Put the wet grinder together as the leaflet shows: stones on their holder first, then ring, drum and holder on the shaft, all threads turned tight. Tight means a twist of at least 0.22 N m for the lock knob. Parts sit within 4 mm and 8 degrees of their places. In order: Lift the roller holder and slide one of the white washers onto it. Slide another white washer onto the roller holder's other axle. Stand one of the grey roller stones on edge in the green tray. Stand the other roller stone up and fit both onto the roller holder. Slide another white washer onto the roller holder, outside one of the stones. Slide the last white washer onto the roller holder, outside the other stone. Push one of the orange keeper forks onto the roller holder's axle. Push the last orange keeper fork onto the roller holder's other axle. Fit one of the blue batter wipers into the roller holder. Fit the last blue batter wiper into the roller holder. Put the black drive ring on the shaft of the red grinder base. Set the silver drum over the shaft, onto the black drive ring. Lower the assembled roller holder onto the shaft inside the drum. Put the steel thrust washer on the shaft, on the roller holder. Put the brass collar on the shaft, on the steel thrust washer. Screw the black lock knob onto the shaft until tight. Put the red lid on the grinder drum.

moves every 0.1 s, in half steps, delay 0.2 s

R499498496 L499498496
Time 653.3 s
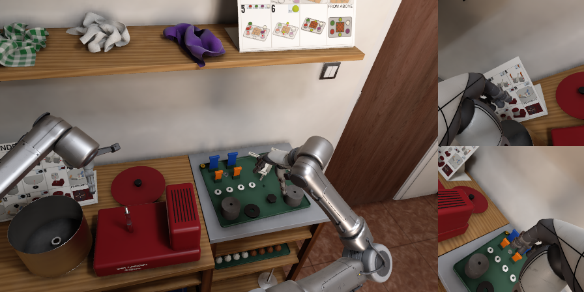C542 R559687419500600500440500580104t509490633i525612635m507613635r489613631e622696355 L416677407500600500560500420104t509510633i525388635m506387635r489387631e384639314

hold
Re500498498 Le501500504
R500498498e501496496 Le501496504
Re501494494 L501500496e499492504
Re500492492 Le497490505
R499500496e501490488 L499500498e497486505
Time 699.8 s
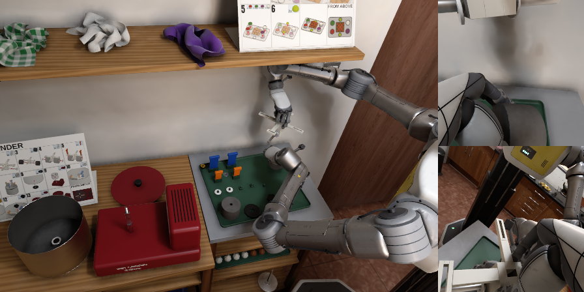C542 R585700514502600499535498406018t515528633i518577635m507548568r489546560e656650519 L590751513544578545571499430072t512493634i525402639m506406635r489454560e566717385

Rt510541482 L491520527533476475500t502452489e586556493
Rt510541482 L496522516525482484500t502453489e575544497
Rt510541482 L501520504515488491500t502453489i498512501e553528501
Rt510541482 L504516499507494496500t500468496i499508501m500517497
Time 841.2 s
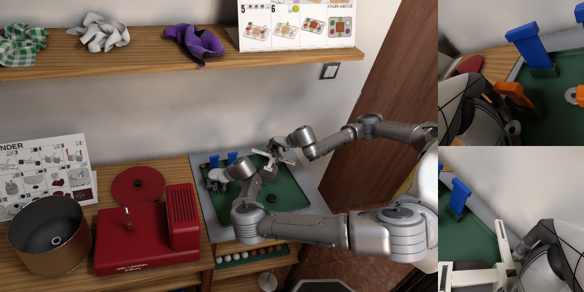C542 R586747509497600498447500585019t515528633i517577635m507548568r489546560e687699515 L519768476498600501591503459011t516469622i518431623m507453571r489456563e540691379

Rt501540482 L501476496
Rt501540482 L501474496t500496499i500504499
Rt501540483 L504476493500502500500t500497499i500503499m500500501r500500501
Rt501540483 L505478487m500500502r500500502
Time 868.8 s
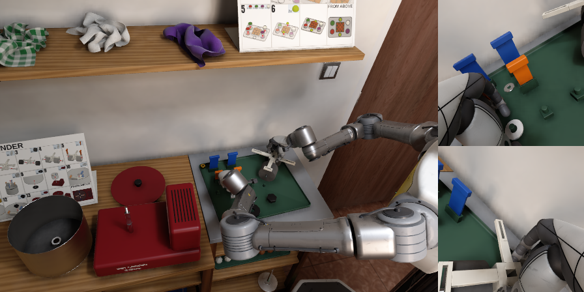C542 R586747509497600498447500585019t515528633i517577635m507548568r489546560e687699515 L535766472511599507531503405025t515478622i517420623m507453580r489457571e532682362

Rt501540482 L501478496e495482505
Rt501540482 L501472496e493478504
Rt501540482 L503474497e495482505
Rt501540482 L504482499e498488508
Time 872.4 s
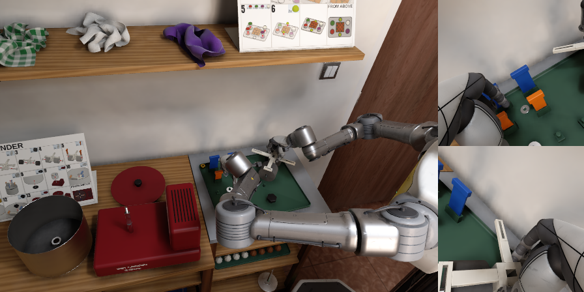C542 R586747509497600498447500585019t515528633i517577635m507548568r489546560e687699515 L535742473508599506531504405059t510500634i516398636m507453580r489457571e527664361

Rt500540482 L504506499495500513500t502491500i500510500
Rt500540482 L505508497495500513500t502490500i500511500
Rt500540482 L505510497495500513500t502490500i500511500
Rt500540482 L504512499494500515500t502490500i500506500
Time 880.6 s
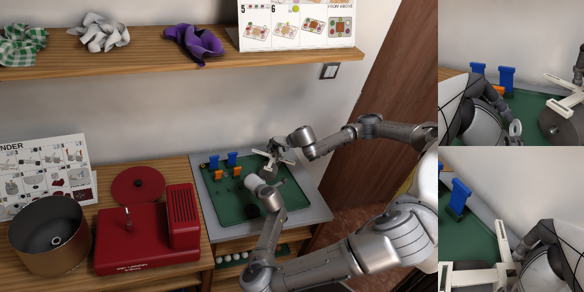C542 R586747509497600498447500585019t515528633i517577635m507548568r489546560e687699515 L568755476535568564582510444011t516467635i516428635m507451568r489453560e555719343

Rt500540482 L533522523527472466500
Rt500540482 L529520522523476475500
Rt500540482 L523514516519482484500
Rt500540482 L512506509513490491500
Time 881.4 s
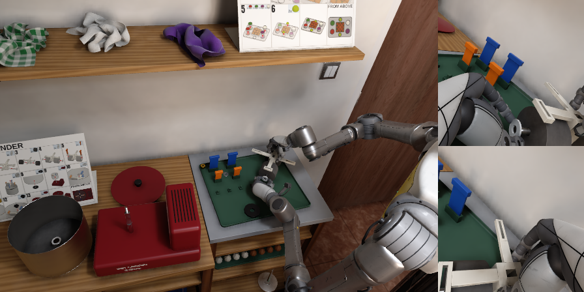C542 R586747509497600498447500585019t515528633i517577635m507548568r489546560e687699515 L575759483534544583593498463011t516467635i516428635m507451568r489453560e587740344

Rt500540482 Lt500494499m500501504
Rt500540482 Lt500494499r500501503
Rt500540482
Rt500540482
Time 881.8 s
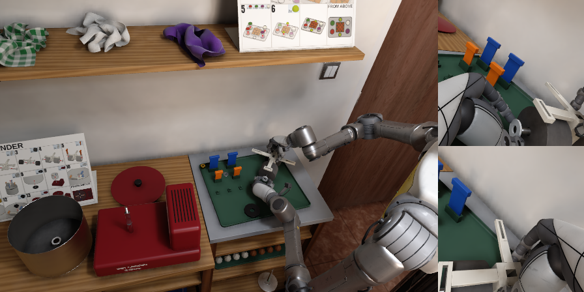C542 R586747509497600498447500585019t515528633i517577635m507548568r489546560e687699515 L575759483533544583593498464011t516467635i517427636m507453571r489455563e588741344

Rt500540482
Rt500540482 L502496499
Rt500540482 L504496501502502500500
Rt500540482 L505498503
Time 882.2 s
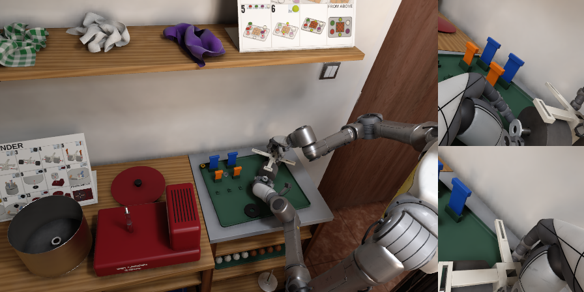C542 R586747509497600498447500585019t515528633i517577635m507548568r489546560e687699515 L575759483534544583593498463011t516467635i517427636m507453572r489455564e588741344

Rt500540482 L505498505502502500500
Rt500540482 L506496510
Rt500540482 L506498510
Rt500540482 L507498506
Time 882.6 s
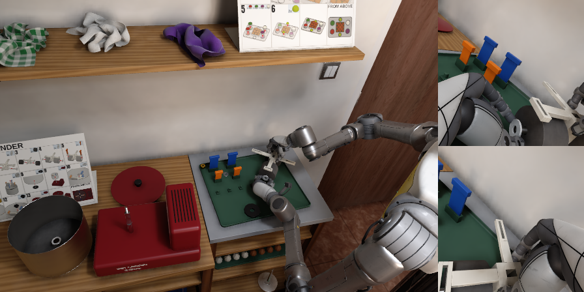C542 R586747509497600498447500585019t515528633i517577635m507548568r489546560e687699515 L576759485535543583593499462011t516467635i517427636m507453572r489455564e588741346

Rt500540482 L505496503
Rt500540482
Rt500540482
Rt500540482
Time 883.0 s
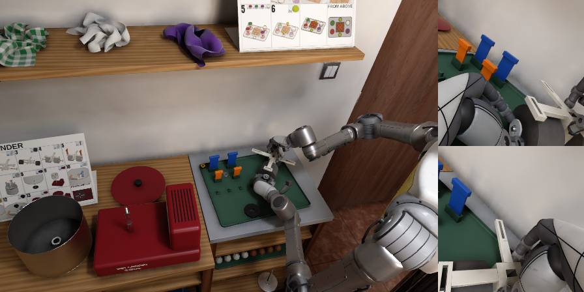C542 R586747509497600498447500585019t515528633i517577635m507548568r489546560e687699515 L577759487535543583593499462011t515467635i517427636m507453572r489455564e589741348

Rt500540482
Rt500540482
Rt500540482
Rt500540482 Lt500497499i500503499m500500501
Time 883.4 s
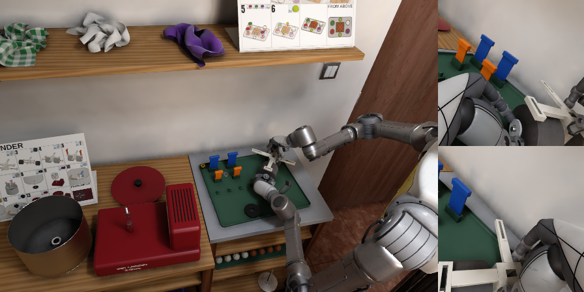C542 R586747509497600498447500585019t515528633i517577635m507548568r489546560e687699515 L577759487535543583593499462011t515467635i517427636m507453572r489455564e589741348

Rt500540482 Lt500499500i500501500m500500501
Rt500540482 Lt500501500i500499500m500500499
Rt500540482 Lm500500499
Rt500540482 Lt500501500i500499500
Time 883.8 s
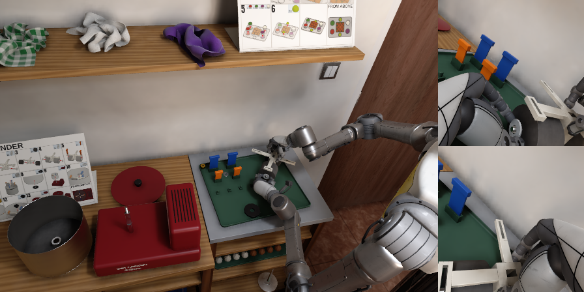C542 R586747509497600498447500585019t515528633i517577635m507548568r489546560e687699515 L577759487535543583593499462013t515469635i517426636m507453572r489455564e589741348

Rt500540482 Lt500501500i500499500
Rt500540482 Lt499504500i500496500
Rt500540482 Lt499509499i500493500m500500504r500501503
Rt500540482 Li500495500m500500506r500501505
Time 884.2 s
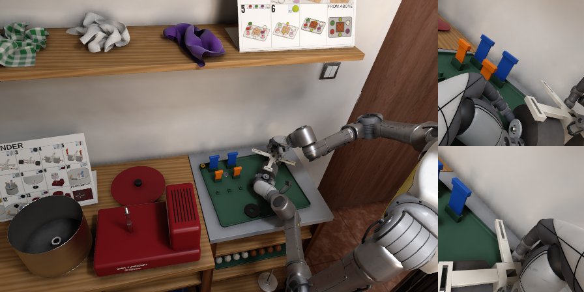C542 R586747509497600498447500585019t515528633i517577635m507548568r489546560e687699515 L577759487535543583593499462015t515470635i517425636m507453571r489455564e589741348

Rt500540482 Lt500504499i500498500m500500506r500501505
Rt500540482 Li500501500m499500505r500500504
Rt500540482 Li500502500
Rt500540482
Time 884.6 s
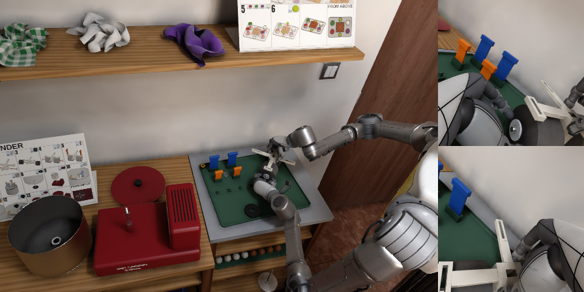C542 R586747509497600498447500585019t515528633i517577635m507548568r489546560e687699515 L577759487535543583593499462024t514477634i517420636m507453578r489456570e589741348

Rt500540482 Lm500500501
Rt500540482
Rt500540482
Rt500540482
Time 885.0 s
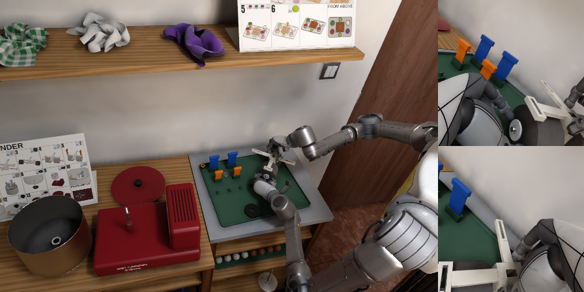C542 R586747509497600498447500585019t515528633i517577635m507548568r489546560e687699515 L577759487535543583593499462023t514477634i517421636m507453580r489456571e589741348

Rt500540482
Rt500540482
Rt500540482
Rt500540482
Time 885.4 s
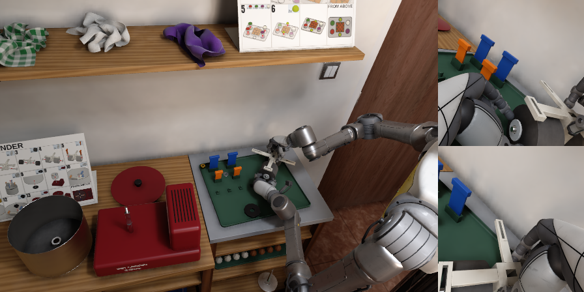C542 R586747509497600498447500585019t515528633i517577635m507548568r489546560e687699515 L577759487535543583593499462023t514477634i517421636m507453580r489456571e589741348

Rt500540482 L500498494
Rt500540482 L498496491
Rt500540482 L495496486
Rt500540482 L494496484e484494490
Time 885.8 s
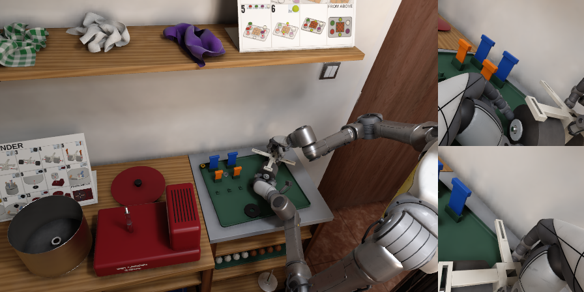C542 R586747509497600498447500585019t515528633i517577635m507548568r489546560e687699515 L576759486535543583593499462023t514477634i517421636m507453580r489456571e589741347

Rt500540482 L494496484
Rt500540482
Rt500540482 L500498494
Rt500540482 Lt500499500i499502500
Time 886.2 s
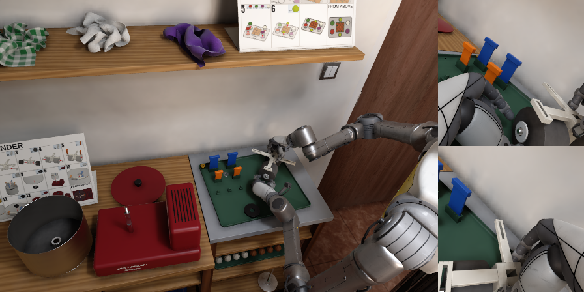C542 R586747509497600498447500585019t515528633i517577635m507548568r489546560e687699515 L575758484535543583593499462023t514477634i517421636m507453580r489456571e587740345

Rt500540482 Lt501496500i500506500
Rt500540482 Lt501492500i500509500
Rt500540482 Lt502490500i500507499
Rt500540482 Lt501496500i500506499
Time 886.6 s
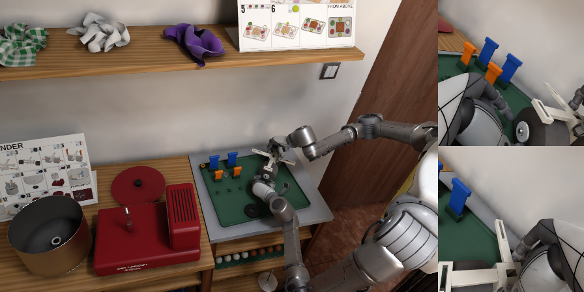C542 R586747509497600498447500585019t515528633i517577635m507548568r489546560e687699515 L575758483535543583593499462017t515473634i517426636m507453580r489456571e587740345

Rt500540482 Lt500497500i500505500
Rt500540482 Lt500501500i500501500
Rt500540482 Lt500495499i500504499m500500499r500500499
Rt500540482 Lt500499500i500501500m500500501r500500501
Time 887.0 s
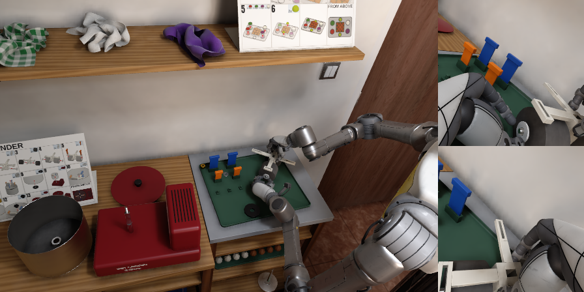C542 R586747509497600498447500585019t515528633i517577635m507548568r489546560e687699515 L575758483535543583593499462009t516468634i517432635m507453580r489456571e587740345

Rt500540482 Lt500499500i500501500m501500500
Rt500540482 Lt500496499i501505499m500500498r500500499
Rt500540482 Lt500499500i499500500m499500500r500501500
Rt500540482 Lt500498500i500502500m499500500r500500499
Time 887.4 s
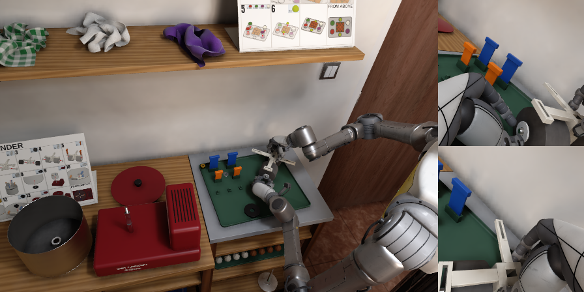C542 R586747509497600498447500585019t515528633i517577635m507548568r489546560e687699515 L575758483535543583593499462004t516464633i517436635m507453579r489456571e587740345

Rt500540482 Lt499503501i499497501m500500501r500500501
Rt500540482 Lt500501501
Rt500540482
Rt500540482
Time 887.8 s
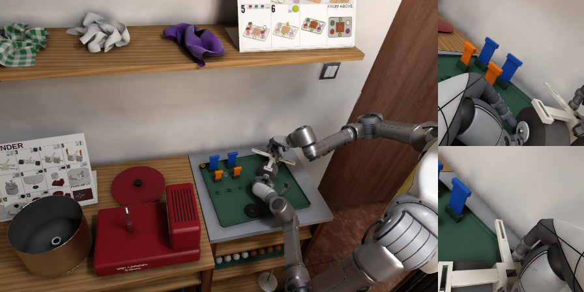C542 R586747509497600498447500585019t515528633i517577635m507548568r489546560e687699515 L575758483535543583593499462006t516466634i517434635m507453580r489456571e587740345

Rt500540482 L502496500
Rt500540482 L505496503
Rt500540482 L506498508
Rt500540482 L508498510
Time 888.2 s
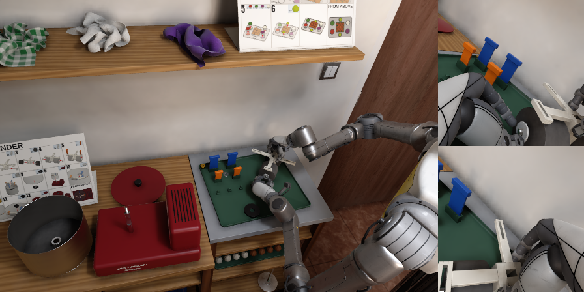C542 R586747509497600498447500585019t515528633i517577635m507548568r489546560e687699515 L575758484535543583593499462006t516465635i517434635m507453580r489456571e587740345

Rt500540482 L506496510
Rt500540482 L505496505
Rt500540482
Rt500540482
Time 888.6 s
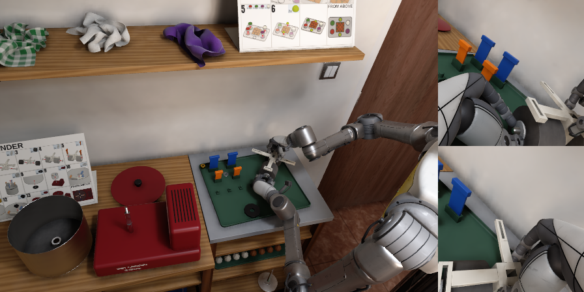C542 R586747509497600498447500585019t515528633i517577635m507548568r489546560e687699515 L576758487535543583593499462006t516465635i517434635m507453580r489456571e588741348

Rt500540482
Rt500540482
Rt500540482 Lt500501500i500499500
Rt500540482 L498494491t499504500i499496500
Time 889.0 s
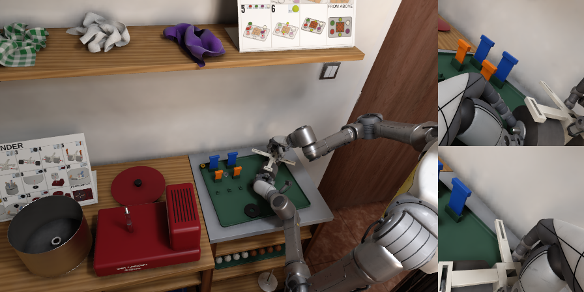C542 R586747509497600498447500585019t515528633i517577635m507548568r489546560e687699515 L576758487535543583593499462006t516465635i517434635m507453580r489456571e588741348

Rt500540482 L494490484500498500500t499508500i500492500
Rt500540482 L481482477496490499500t499510499i500490500
Rt500540482 L470474472494482499500t500499500i500501500
Rt500540482 L459466475492476498500t500499500i499500500e487494501
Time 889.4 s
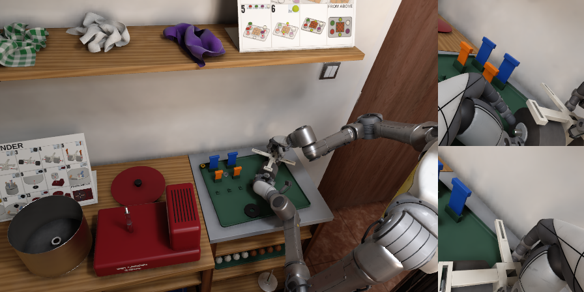C542 R586747509497600498447500585019t515528633i517577635m507548568r489546560e687699515 L573756483531544584594498467018t515473634i517425635m507453580r489456571e587740346

Rt500540482 L451460483488470499500t500502500i500498500e487494519
Rt500540482 L445458490485464500500t499508500i500492500e493496537
Rt500540482 L445460496484462500500t498511500i500490500e501498554
Rt500540482 L447466499483460502500e506498566
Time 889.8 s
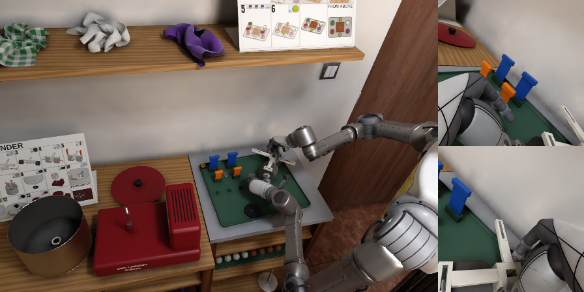C542 R586747509497600498447500585019t515528633i517577635m507548568r489546560e687699515 L561749480512552585599495489022t514476634i517422636m507453580r489456571e585740348

Rt500540482 L452472500481458503500e508494572
Rt500540482 L459482500481460503500e492484572
Rt500540482 L468490502483462504500e472474567
Rt500540482 L477496500487470503500e472476555
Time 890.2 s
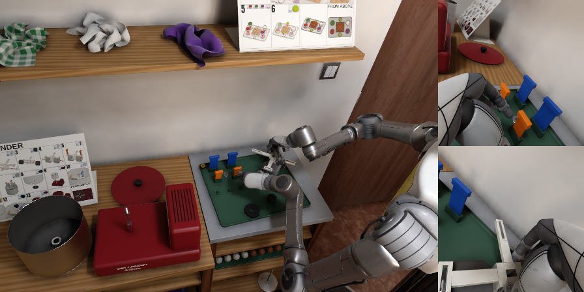C542 R586747509497600498447500585019t515528633i517577635m507548568r489546560e687699515 L551745481490561578599496515031t513482634i516417635m507453580r489456571e586738361

Rt500540482 L486500498491480502500e480482538
Rt500540482 L495500497494490500500e490490522
Rt500540482
Rt500540482 L501498496
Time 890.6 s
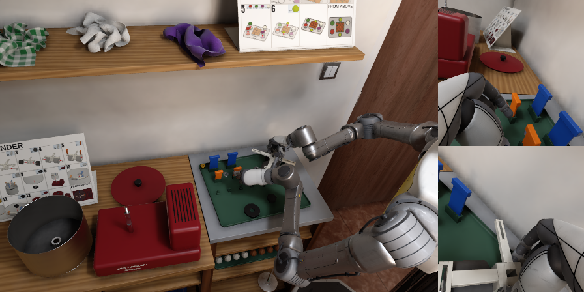C542 R586747509497600498447500585019t515528633i517577635m507548568r489546560e687699515 L547745481478566571595499531031t513482634i516417635m507453580r489456571e582735368

Rt500540482
Rt500540482
Rt500540482
Rt500540482
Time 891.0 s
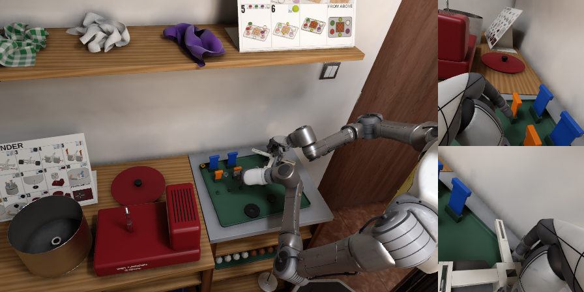C542 R586747509497600498447500585019t515528633i517577635m507548568r489546560e687699515 L547745481478567571595500531031t513482634i516417635m507453580r489456571e581735368

Rt500540482
Rt500540482
Rt500540482
Rt500540482
